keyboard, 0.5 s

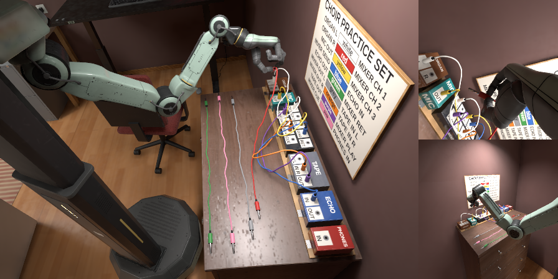R 178 577 804, 35 80 -49, 93 -24 28, 0, tips 23 44 129, 25 69 131, 8 54 76, -13 51 67. Base. Camera 797, -9 76 65, 99 12 0

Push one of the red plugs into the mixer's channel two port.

> d51 r11 s48 k19 q3 l4
